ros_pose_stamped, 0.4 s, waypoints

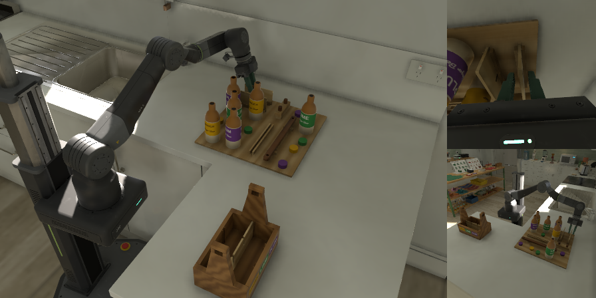R 359 708 971, 34 -3 -94, 10 99 0, 24. Camera 827 -724 1924, -29 70 -65, 92 39 0
pose: {position: {x: 0.3589, y: 0.7079, z: 0.9706}, orientation: {x: 0.050, y: 0.984, z: -0.008, w: 0.173}}
gripper: {position: 0.0237}

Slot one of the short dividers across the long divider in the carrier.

pose: {position: {x: 0.3589, y: 0.7079, z: 0.9707}, orientation: {x: 0.047, y: 0.984, z: -0.007, w: 0.172}}
gripper: {position: 0.0000}
